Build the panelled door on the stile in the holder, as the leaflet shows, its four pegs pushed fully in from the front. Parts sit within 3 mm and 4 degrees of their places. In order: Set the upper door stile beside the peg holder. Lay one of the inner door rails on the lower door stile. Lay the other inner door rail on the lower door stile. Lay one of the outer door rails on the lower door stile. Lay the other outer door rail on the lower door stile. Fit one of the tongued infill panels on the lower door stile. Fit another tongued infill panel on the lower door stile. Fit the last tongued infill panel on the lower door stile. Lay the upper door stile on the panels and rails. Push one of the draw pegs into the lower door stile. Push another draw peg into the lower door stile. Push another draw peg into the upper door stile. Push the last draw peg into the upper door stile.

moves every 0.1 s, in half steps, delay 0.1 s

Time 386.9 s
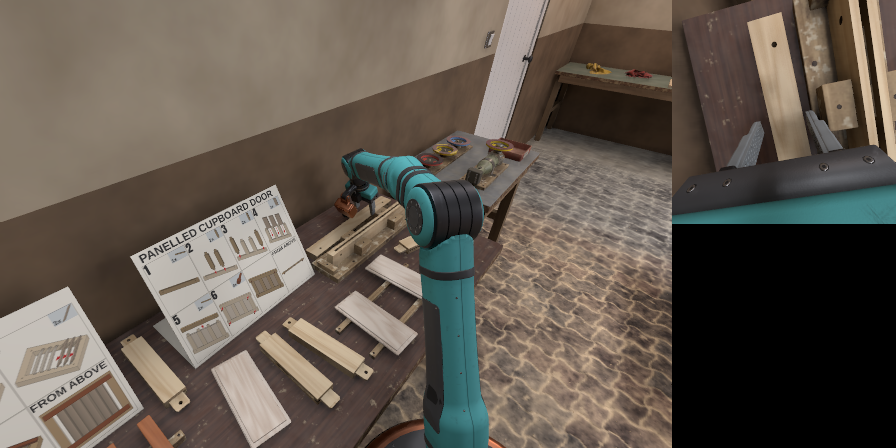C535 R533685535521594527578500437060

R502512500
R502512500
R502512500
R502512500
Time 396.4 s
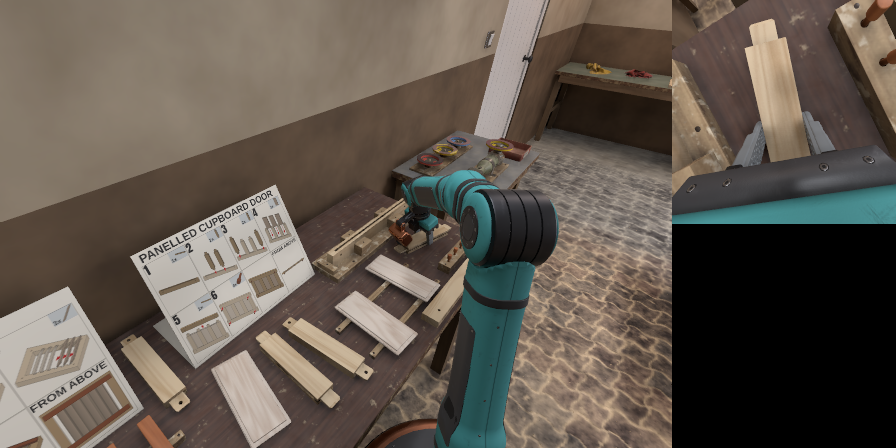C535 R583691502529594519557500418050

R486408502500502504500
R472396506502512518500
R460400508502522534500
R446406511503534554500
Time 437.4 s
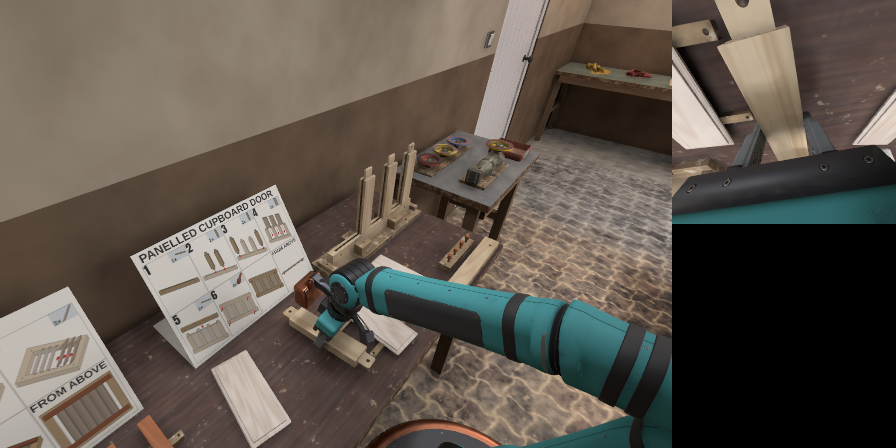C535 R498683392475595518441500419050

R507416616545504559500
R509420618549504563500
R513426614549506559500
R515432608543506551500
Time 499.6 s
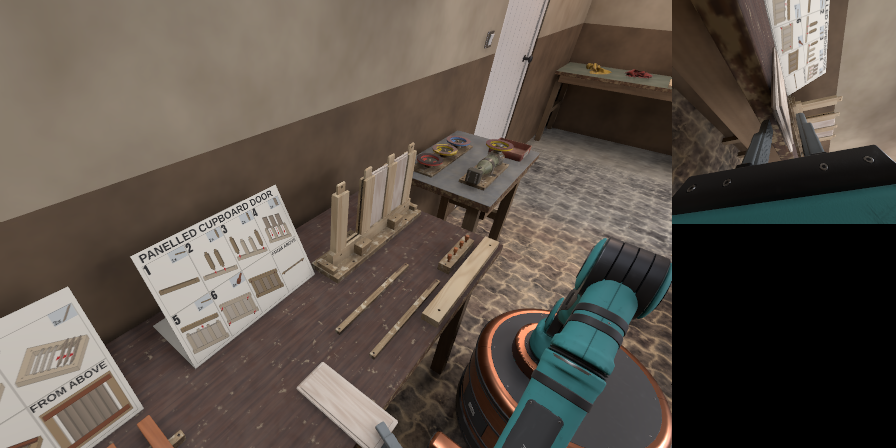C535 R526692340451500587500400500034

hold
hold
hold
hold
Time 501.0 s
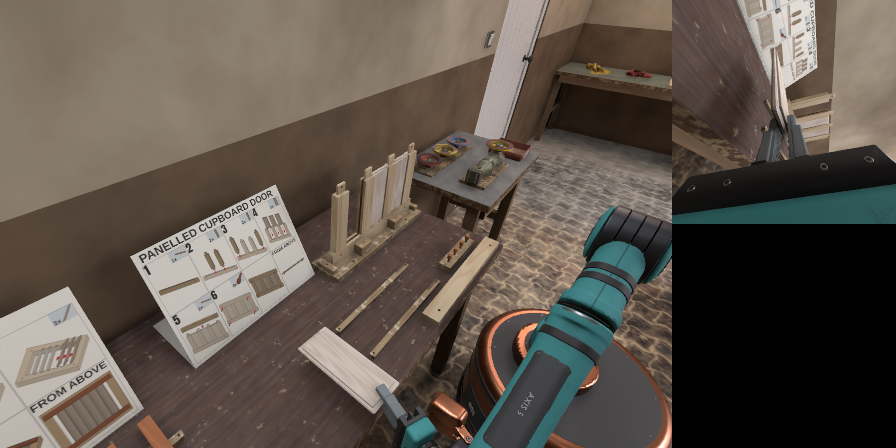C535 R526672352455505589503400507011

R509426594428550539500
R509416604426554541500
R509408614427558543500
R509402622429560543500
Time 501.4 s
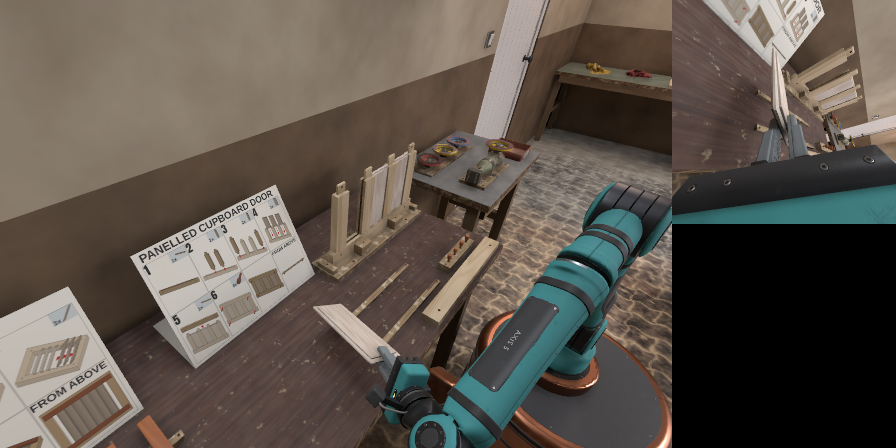C535 R527659369477536591532415542011

R508396626433564545500
R508394628435566545500
R506392628437568543500
R504392628439570543500
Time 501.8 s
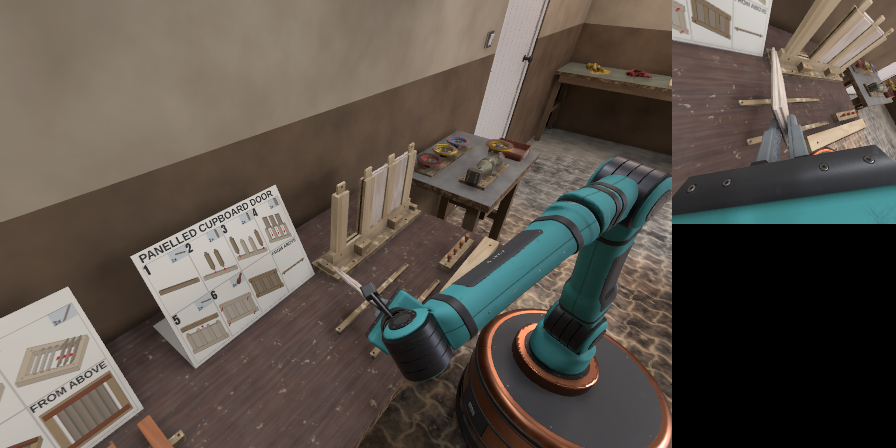C535 R528644388495563577565443550011

R502390626439570543500
R502388626443572543500
R502386626444574541500
R500386626446576541500
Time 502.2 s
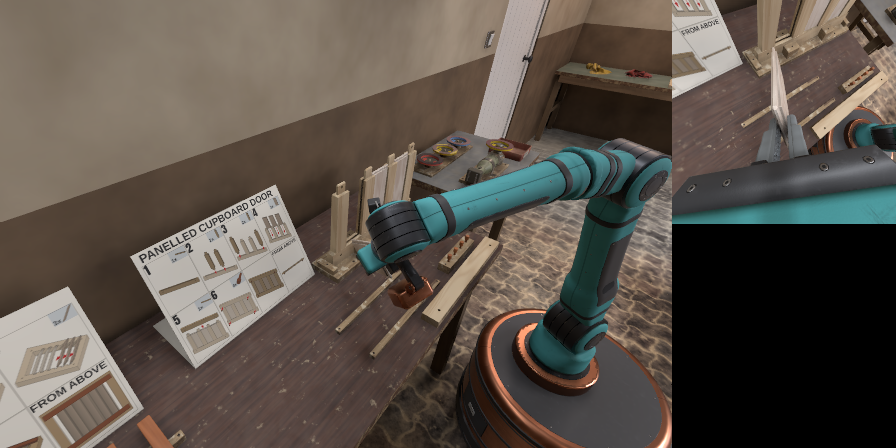C535 R528628407504584554591474533011

R498384628446576539500
R496382628446576539500
R496380628448578537500
R494380628446578535500
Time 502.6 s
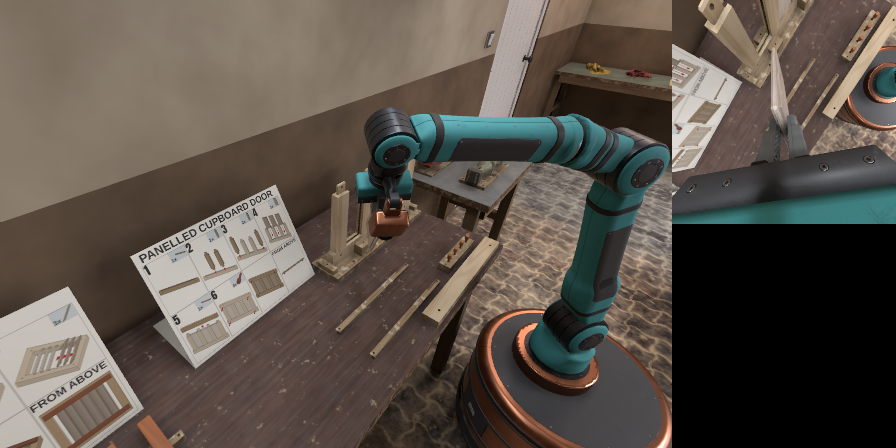C535 R527614424503596529600496503011

R493382624446578533500
R493390614444578529500
R493398604442576525500
R491408596448566519500
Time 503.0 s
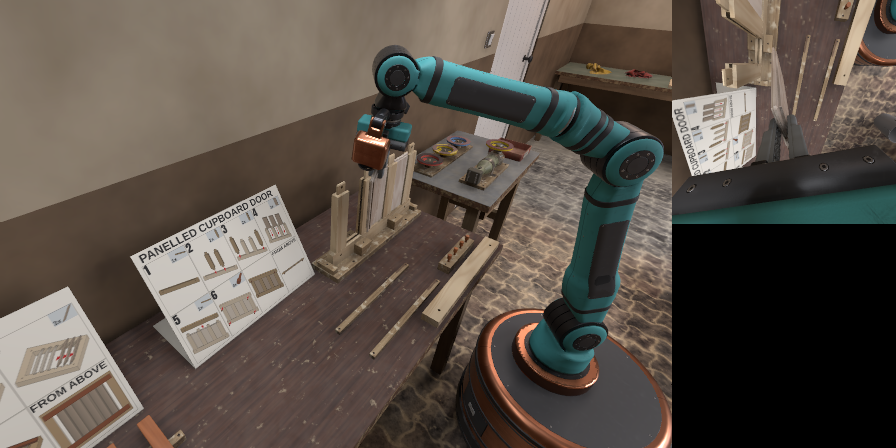C535 R526597442492600500592507461011

R489414594456552513500
R485418598470534508500
R483420604
R475430604
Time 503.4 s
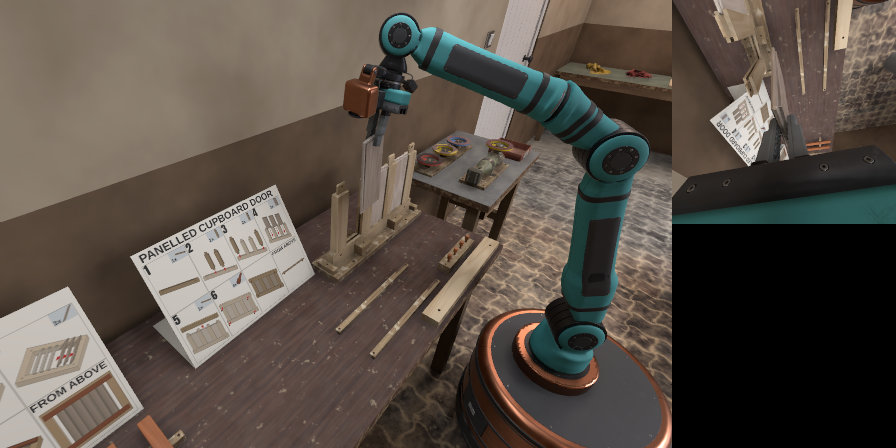C535 R524584456483597481578501437011

R471444598
R469464576
R473480554
R484490530
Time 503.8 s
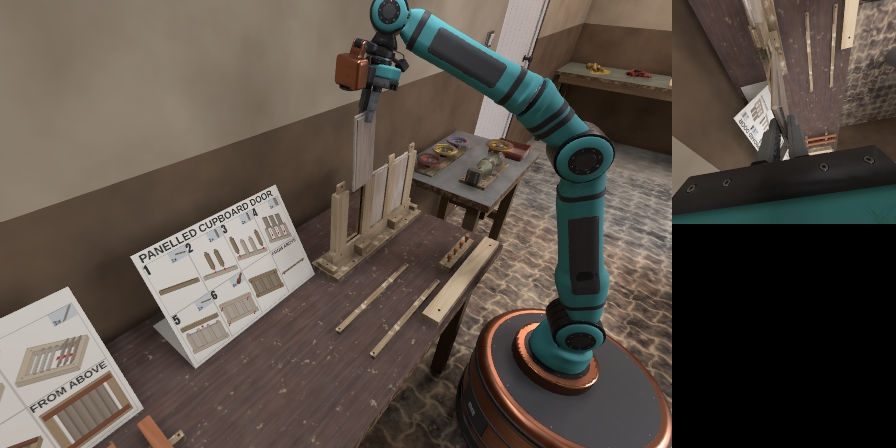C535 R518576471482596479576500435011

hold
hold
hold
hold
R500498502
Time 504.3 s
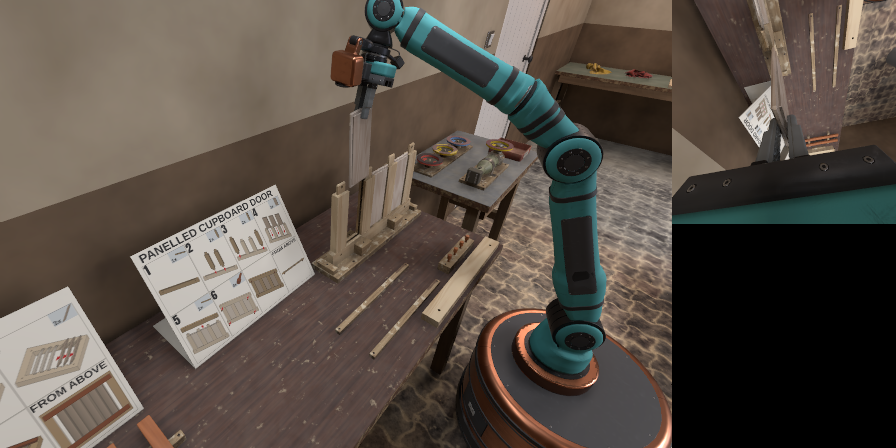C535 R517575473482596480576501435011

R498498506
R494498508498500500500
R492498510
R492498512
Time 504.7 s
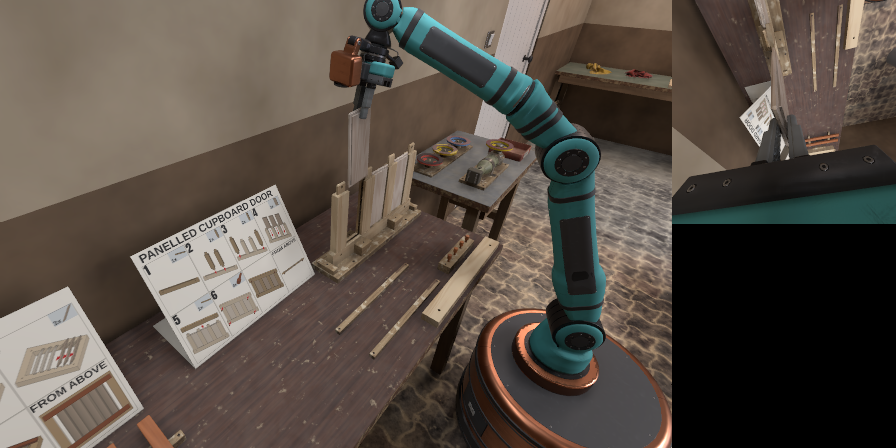C535 R516576474482596479576500435011

R492498512
R494500510
R498502508
R502508504
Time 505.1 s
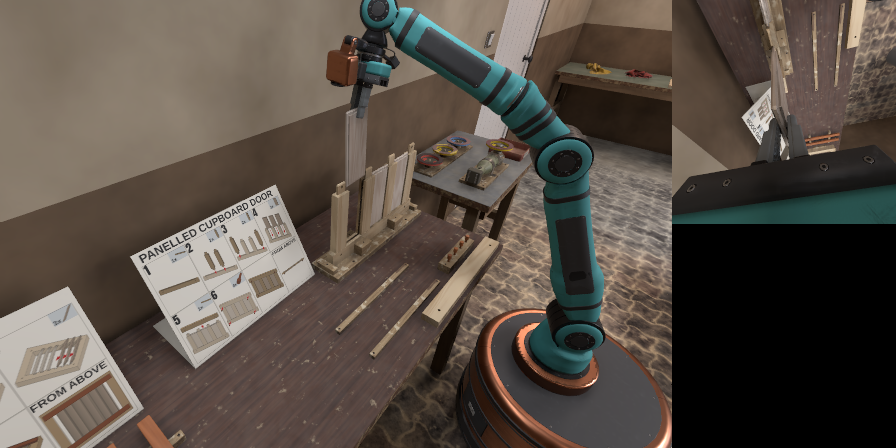C535 R514576476482596479576500435011

R504510504
R506512502
R506512502
R504514502500502500500
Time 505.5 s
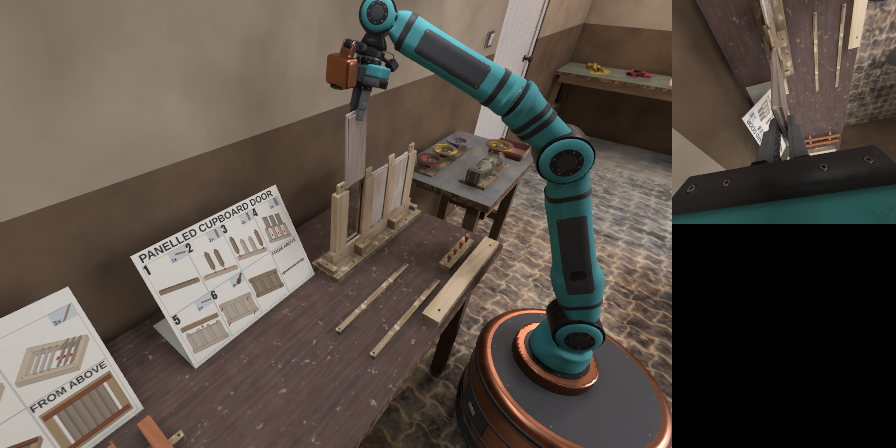C535 R514578476482596479576500436011

R504512502
R502508500
R500506496
R498500492
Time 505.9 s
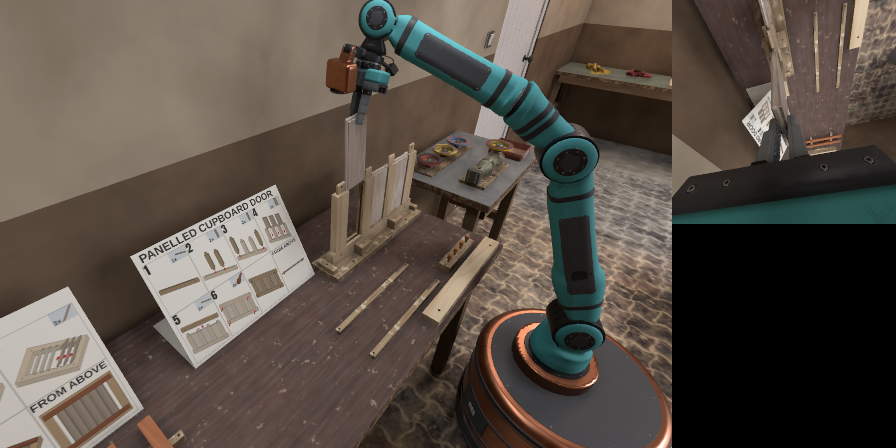C535 R514580476482596479576500435011

R498500492
R500500496
R502504500
R506506502
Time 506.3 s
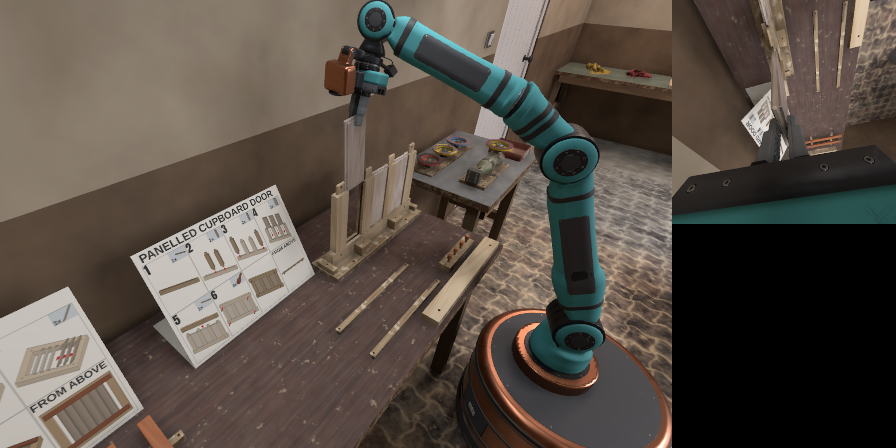C535 R513581475482596479576500435011

R508508506498500502500
R510506506496500504500
R510506508494500504500
R510504508
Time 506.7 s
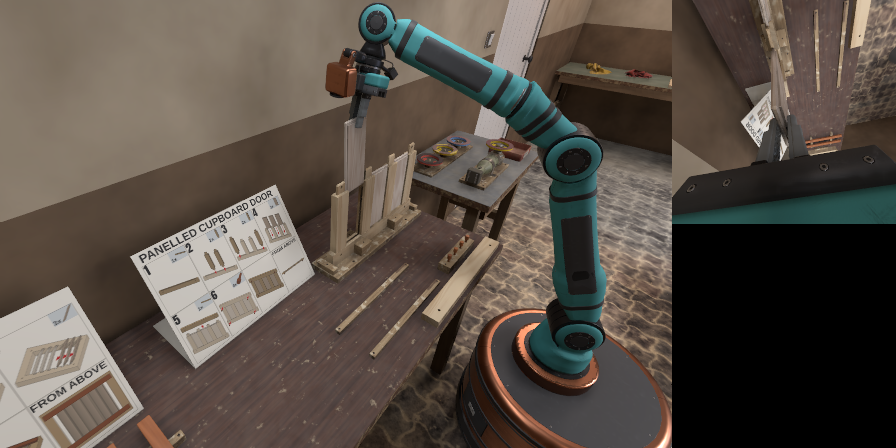C535 R514582476481596478576500435011

hold
hold
hold
hold
hold
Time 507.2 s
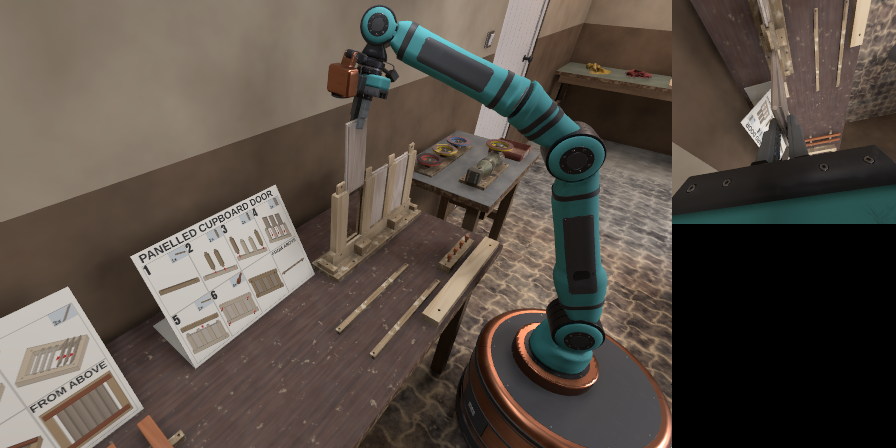C535 R515583477481595476576499435011

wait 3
R508508502498500502500
R510522506498500504500
R512544508496500504500
R512564510496500504500
R510594506496500504500
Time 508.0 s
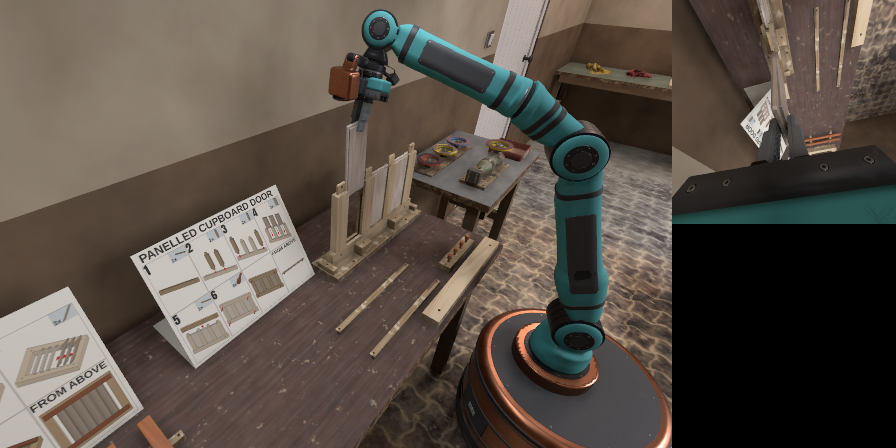C535 R516587478479595475576500435011

R506616504
R506632502
R504638502
R504634502
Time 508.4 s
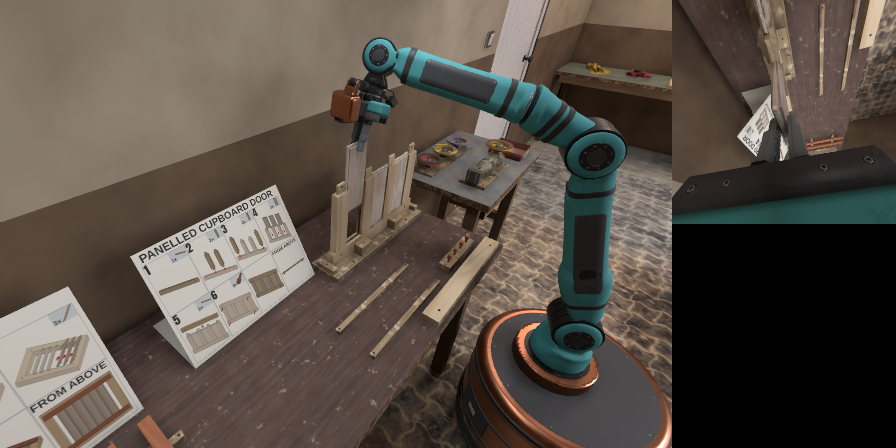C535 R516602478478594474576500435011

R504624500
R506604500
R506580500
R506556500
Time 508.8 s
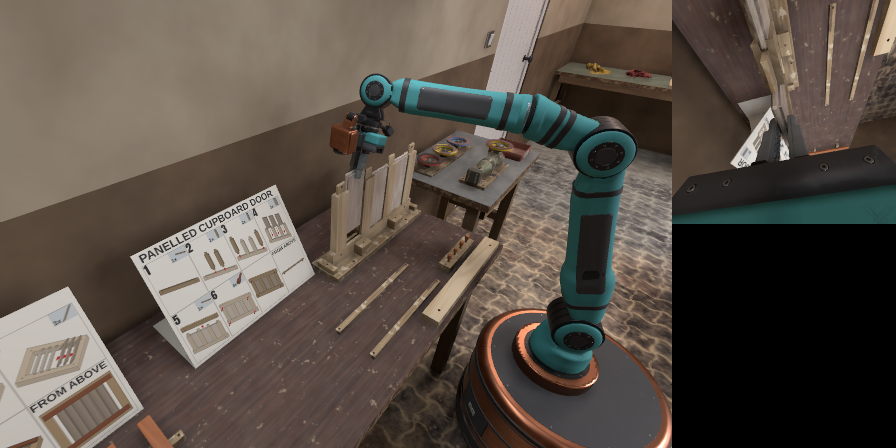C535 R516622478478594474576500435011

R504538500
hold
R502510500500500500515
hold
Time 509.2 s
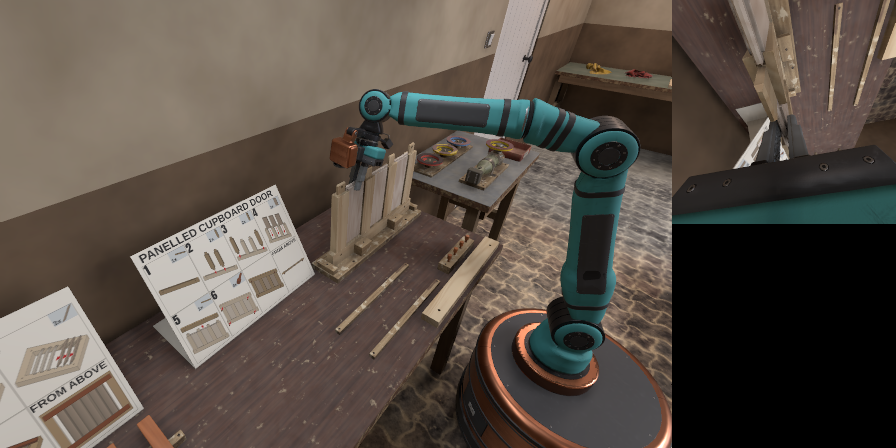C535 R516630478478594474576500435011

R502500500
hold
hold
R504498500
